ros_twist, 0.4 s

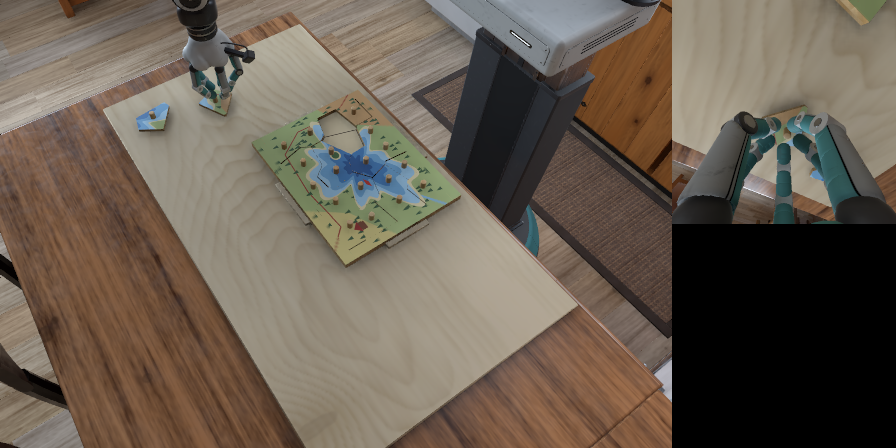R 628 -273 64, -1 0 -100, 94 -34 -1, 23, tips 0 -19 147, 19 -6 147, 12 16 146, -12 16 147, -19 -6 147. Base. Camera 893 624 907, -28 -45 -85, -83 55 -1

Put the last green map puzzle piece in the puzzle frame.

twist: {linear: {x: 0.024, y: -0.023, z: -0.056}, angular: {x: 0.00, y: 0.00, z: 0.01}}
gripper: {position: 0.024}
thumb: {thumb_x: 0.000, thumb_y: 0.000, thumb_z: 0.000}
index: {index_x: 0.000, index_y: 0.000, index_z: 0.000}
middle: {middle_x: 0.000, middle_y: 0.000, middle_z: 0.000}
ring: {ring_x: 0.000, ring_y: 0.000, ring_z: 0.000}
little: {little_x: 0.000, little_y: 0.000, little_z: 0.000}
cmd_vel: {linear: {x: 0.000, y: 0.000}, angular: {z: 0.000}}
